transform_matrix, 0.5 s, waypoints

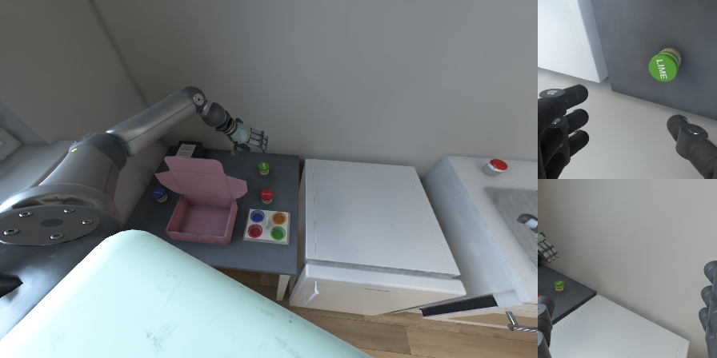R 530 -364 465, 67 74 -7, 73 -63 24, 126, tips 0 -75 145, 23 74 147, 0 74 147, -23 74 147. L 661 357 196, 44 -39 -81, -11 87 -47, 70, tips 0 45 145, 23 -42 147, 0 -42 147, -23 -42 147. Base. Head 26 52. Camera 121 33 785, 55 27 -79, 44 -90 0
right matrix: -0.136 0.734 0.665 0.530 0.215 -0.634 0.743 -0.364 0.967 0.244 -0.071 0.465; gripper: 0.126; thumb: 0.000 -0.075 0.145; index: 0.023 0.074 0.147; middle: 0.000 0.074 0.147; ring: -0.023 0.074 0.147
left matrix: -0.893 -0.112 0.437 0.661 -0.298 0.873 -0.386 0.357 -0.338 -0.475 -0.813 0.196; gripper: 0.070; thumb: 0.000 0.045 0.145; index: 0.023 -0.042 0.147; middle: 0.000 -0.042 0.147; ring: -0.023 -0.042 0.147
base: 0.000 0.000 0.000
head: 0.454 0.909

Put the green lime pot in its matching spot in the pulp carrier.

right matrix: -0.137 0.734 0.665 0.530 0.214 -0.633 0.744 -0.365 0.967 0.244 -0.070 0.464
left matrix: -0.858 0.325 0.398 0.688 0.281 0.945 -0.166 0.348 -0.431 -0.031 -0.902 0.098; index: 0.023 -0.043 0.147; middle: 0.000 -0.043 0.147; ring: -0.023 -0.043 0.147
head: 0.453 0.908
